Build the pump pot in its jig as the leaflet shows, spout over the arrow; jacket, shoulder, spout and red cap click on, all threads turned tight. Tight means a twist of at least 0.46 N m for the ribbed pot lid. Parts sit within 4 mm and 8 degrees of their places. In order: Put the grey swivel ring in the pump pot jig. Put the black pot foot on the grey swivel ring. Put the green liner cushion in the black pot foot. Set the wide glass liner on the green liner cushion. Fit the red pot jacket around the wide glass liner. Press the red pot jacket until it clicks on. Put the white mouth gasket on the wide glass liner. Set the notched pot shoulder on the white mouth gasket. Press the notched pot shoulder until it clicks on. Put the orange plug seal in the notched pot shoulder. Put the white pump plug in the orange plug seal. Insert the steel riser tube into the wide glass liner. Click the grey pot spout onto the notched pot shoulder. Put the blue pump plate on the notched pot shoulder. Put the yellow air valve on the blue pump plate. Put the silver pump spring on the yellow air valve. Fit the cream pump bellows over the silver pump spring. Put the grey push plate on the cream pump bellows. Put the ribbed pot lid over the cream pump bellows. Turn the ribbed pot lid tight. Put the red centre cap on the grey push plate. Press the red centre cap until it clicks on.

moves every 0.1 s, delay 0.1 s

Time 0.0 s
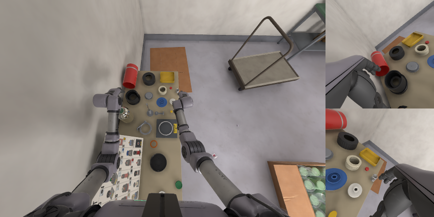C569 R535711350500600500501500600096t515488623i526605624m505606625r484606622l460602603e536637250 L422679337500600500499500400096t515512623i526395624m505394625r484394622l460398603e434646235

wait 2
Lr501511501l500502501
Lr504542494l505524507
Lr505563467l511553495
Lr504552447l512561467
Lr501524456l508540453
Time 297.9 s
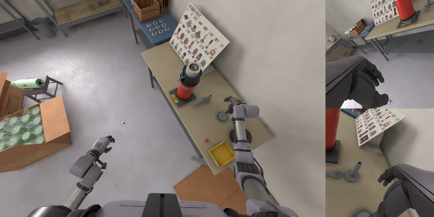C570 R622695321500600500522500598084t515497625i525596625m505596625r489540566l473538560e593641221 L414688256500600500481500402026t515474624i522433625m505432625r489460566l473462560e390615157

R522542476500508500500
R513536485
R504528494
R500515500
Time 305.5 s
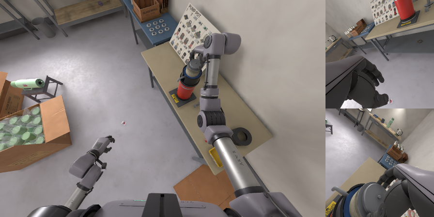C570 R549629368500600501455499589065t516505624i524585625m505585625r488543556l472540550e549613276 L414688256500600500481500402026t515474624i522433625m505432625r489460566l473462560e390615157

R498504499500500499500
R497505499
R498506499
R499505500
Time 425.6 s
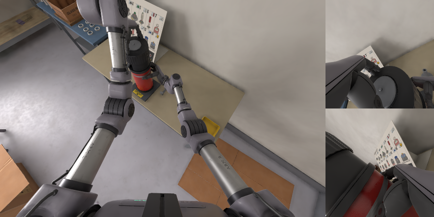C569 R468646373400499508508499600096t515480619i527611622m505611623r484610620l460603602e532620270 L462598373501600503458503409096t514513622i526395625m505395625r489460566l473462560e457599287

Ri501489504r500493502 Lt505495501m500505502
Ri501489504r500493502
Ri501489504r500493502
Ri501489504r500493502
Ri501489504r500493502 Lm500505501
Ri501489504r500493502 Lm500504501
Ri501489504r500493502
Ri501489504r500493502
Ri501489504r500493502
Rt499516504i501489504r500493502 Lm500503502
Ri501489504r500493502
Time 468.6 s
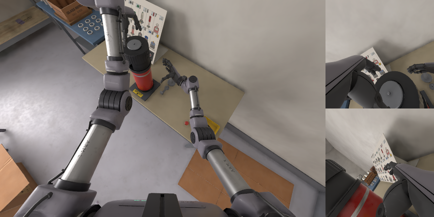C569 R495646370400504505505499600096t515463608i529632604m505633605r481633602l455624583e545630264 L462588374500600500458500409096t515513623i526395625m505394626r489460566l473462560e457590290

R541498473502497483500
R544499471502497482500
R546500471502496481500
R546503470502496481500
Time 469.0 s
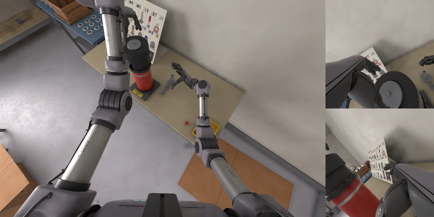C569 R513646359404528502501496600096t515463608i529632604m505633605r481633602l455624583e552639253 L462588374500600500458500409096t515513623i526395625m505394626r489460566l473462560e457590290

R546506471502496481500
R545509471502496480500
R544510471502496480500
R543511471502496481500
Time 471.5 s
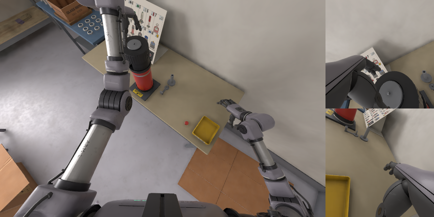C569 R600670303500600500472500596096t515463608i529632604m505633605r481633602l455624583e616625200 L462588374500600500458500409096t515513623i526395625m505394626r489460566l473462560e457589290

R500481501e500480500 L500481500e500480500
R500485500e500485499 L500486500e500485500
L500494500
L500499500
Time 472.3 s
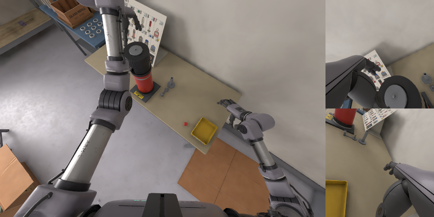C570 R602675303500600500472500596096t515463608i529632604m505633605r481633602l455624583e617630199 L464593373500600500458500409096t515513623i526395625m505394626r489460566l473462560e459594290

B497492491
B492480477
B485467462
B480455449
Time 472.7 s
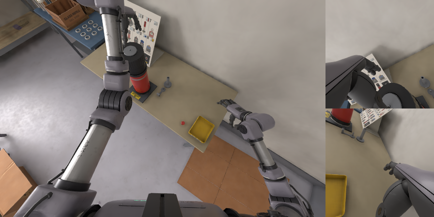C569 R604674296500600500474500597096t515463608i529632604m505633605r481633602l455624583e618629194 L469591369500600500456500410096t515513623i526395625m505394626r489460566l473462560e459593285

B477448441
R501500499 B475445437
B474444435
B476448439
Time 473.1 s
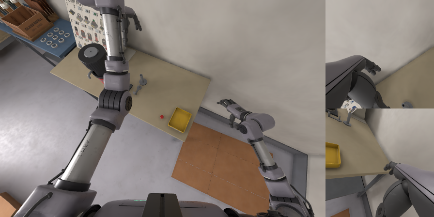C570 R609671295500600500476500597096t515463608i529632604m505633605r481633602l455624583e619627194 L475589370500600500455500411096t515512623i526395625m505394626r489460566l473462560e461590287

B480455448
B485465459
B490477473
B496490488
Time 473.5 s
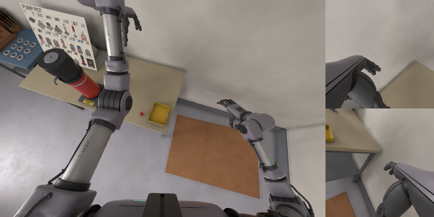C570 R606675299500600500473500596096t515463608i529632604m505633605r481633602l455624583e618631197 L470594372500600500457500410096t515512623i526395625m505394626r489460566l473462560e460594289

hold
hold
hold
hold
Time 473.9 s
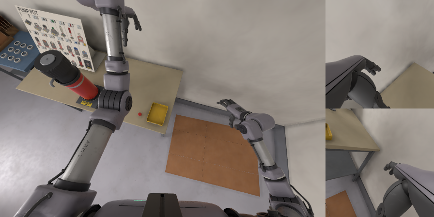C570 R598673304500600500472500596096t515463608i529632604m505633605r481633602l455624583e614628199 L461591374499600500458500409096t515512623i526395625m505394626r489460566l473462560e456592291

hold
hold
hold
hold
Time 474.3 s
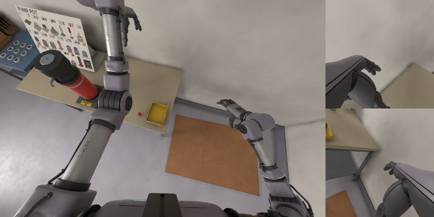C570 R598673303500600500472500596096t515463608i529632604m505633605r481633602l455624583e614628200 L462591374500600500458500409096t515512623i526395625m505394626r489460566l473462560e456592291

R497503490500501500500 L499510493500501500500t500497501i500501500m500501499
R493507479500502500500 L498522486500503500500t500493502i500505501m500504500
R490513465500503500500 L497536477500504500500t500490502i499508501m500508500
R487516457500503500500 L496544473500505500500t500489500i499508499m500510500
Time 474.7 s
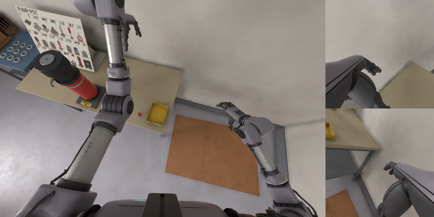C570 R597675298500600500474500597096t515463608i529632604m505633605r481633602l455624583e615627195 L461597370500600501456500410094t515508624i525401626m505396625r489460566l473462560e456597289

R485517453500504500500 L495548470499505500500t500490500i500505499m500511500
R484516453500504500500 L495547470499505500500t500491499m500511500
R484516453500504500500 L495546471500506500500t500491500i500503499m500511500
R485517453500504500500 L495547471500506500500t500490500i499507499m500511500
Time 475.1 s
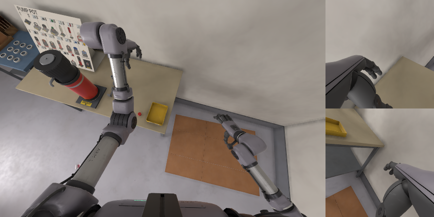C570 R590682278500600500480500598096t515463608i529632604m505633605r481633602l455624583e616620178 L459617358500600501449501414071t515495624i525408626m505410625r489460566l473462560e456617279

R486517453499504500500 L495548470499505500500t500489500i499509499m500511500
R486516456499504500500 L495547470499505500500t500491500i499510500m500505500
R489513464500503500500 L495548471499506500500t500497500i499506500m500505500
R492509475500502501500 L494548471499506500500t500498500i500505500m500504500
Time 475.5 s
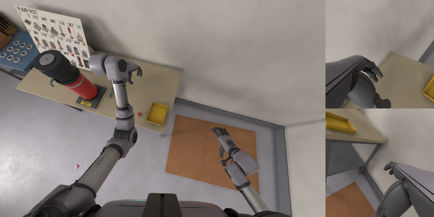C570 R584688258501600500486500599096t515463608i529632604m505633605r481633602l455624583e606618160 L457637345500600501442500419049t515484624i524419625m505421625r489460566l473462560e454633265

R496505488 L496548471500505500500t500501500i500501500m500501500
L496548470500505500500t500496499i500503500m500502499l500500499
L495547470500505500500t500499500i500501500m500501500l500500499
L495547471500506500500m500501500l500501500
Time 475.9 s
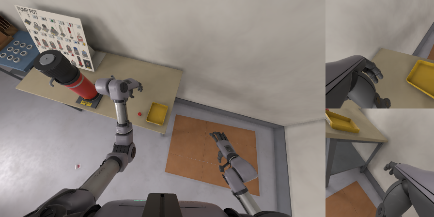C570 R583690254500600500487500599096t515463608i529632604m505633605r481633602l455624583e600617154 L455658332500600500436500423044t515482624i523422625m505424625r489460566l473462559e451645248

R500500500 L496547470500506500500t500494500i500503500m500504500r500500499l500500499
L496547471499505500500t500499500i500501500m500500501r500501500l500500501
L495548472499505500500t500501500i500502500m500499500
L496547476500505500500t500503500m500498500r500500501l500500501
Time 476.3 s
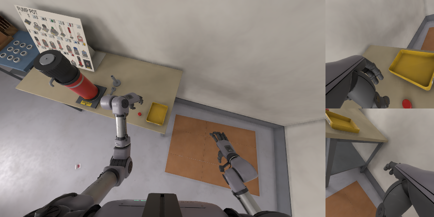C570 R583690254500600500487500599096t515463608i529632604m505633605r481633602l455624583e601617154 L453678320500600500430500429039t515479624i523424625m505426626r489460565l473463559e446652231

L497539485
L499530494
L500516500
hold
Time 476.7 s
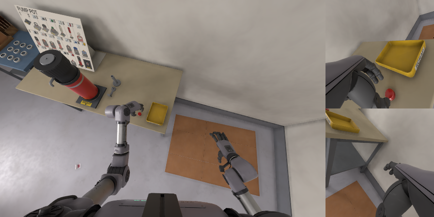C570 R583690254500600500487500599096t515463608i529632604m505633605r481633602l455624583e601617154 L452693314500600500427500431042t515482624i523425625m505425625r489460566l473463560e443654221

hold
hold
hold
L501508501
L501515501
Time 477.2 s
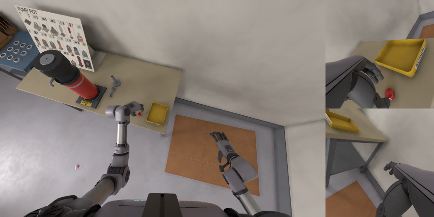C570 R583690254500600500487500599096t515463608i529632604m505633605r481633602l455624583e601617154 L452694314500600500427500431042t515482624i523425625m505425625r489460566l473463560e443654221

L501519500
L500518500
L500517500
L500514500
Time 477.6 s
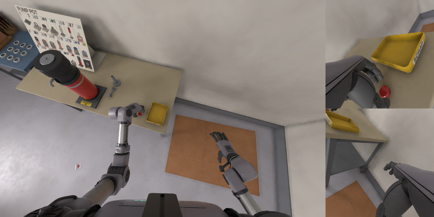C570 R583690254500600500487500599096t515463608i529632604m505633605r481633602l455624583e601617154 L452702315500600500427500431042t515482624i523425625m505425625r489460566l473463560e444654221

L500509500
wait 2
Lt500498500i500501500m500502500
Lt500495500i500505500m500505500
hold
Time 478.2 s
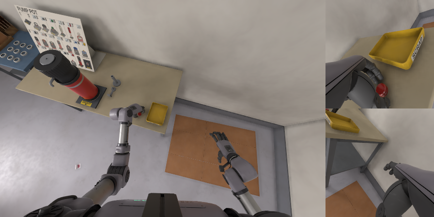C570 R583690254500600500487500599096t515463608i529632604m505633605r481633602l455624583e601617154 L452705315500600500427500431042t515482624i523425625m505425625r489460566l473463560e443654221

Lt500495500i500505500m500505500
Lt500496500i500505500m500505500
Lt500496500i500505500m500505500
Lt500496500i500505500m500505500
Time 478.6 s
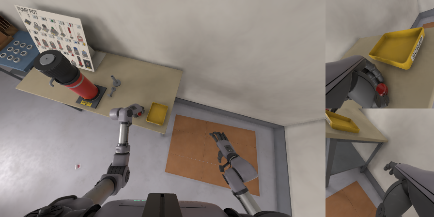C570 R583690254500600500487500599096t515463608i529632604m505633605r481633602l455624583e601617154 L452705315500600500427500431030t515476624i522431625m505431625r489460566l473463560e443654221

Lt500496500i500505500m500505500
Lt500496500i500505500m500505500
Lt500499500i500501500m500501500
Lt500491498i500503499m500503498r500500499l500500499
Lt501483495i500506498m500507497r500500497l500500497
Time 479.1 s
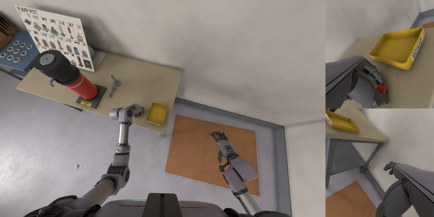C570 R583690254500600500487500599096t515463608i529632604m505633605r481633602l455624583e601617154 L452705315500600500427500431023t515474625i522437626m505436626r489460566l473463560e443654221

Lt502477493i499510497m500510496
Lm500510496r500500497
Li499511496m500512495r500500497l500500498
Ll500500498
